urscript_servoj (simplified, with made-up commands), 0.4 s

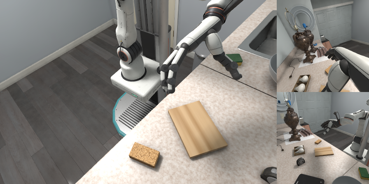R joints -92 0 92 -94 105 117, 283 528 292, 50 56 -65, 78 -62 7, 136, tips 21 -33 165, 30 166 166, 6 166 167, -18 167 161, -40 164 134. Torso joints 384. Camera 624 625 671, -44 -47 -76, -63 77 -12
servoj([-1.6109, 0.0069, 1.6034, -1.6419, 1.8271, 2.0457])
rq_move(0)
set_thumb([0.021, -0.033, 0.165])
set_index([0.030, 0.166, 0.166])
set_middle([0.006, 0.166, 0.167])
set_ring([-0.018, 0.167, 0.161])
set_little([-0.040, 0.164, 0.134])
set_torso([0.384])

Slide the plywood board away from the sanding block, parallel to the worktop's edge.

servoj([-1.6237, 0.0619, 1.6058, -1.6342, 1.8206, 1.9977])
set_ring([-0.018, 0.168, 0.161])
set_little([-0.040, 0.164, 0.133])
